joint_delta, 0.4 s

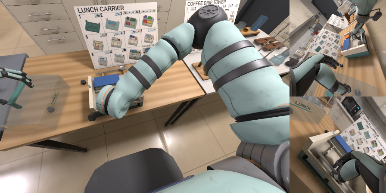R joints 109 31 -97 123 84 -102 151, 420 12 79, 0 -4 -100, 100 5 0, 9, tips 14 30 104, 18 52 105, 3 51 105. L joints 136 106 -123 124 126 -50 -1, 450 283 212, 0 0 -100, -67 74 0, 61, tips 13 -3 104, 18 -76 105, 3 -76 106. Torso joints 170. Base. Camera 181 -21 508, 47 -19 -86, -28 -96 6

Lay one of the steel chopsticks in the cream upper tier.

R510505506505514500497512t500490502i500501500m500500500 L500499500499500500500499t500500500i500500500m500500500 B500500500
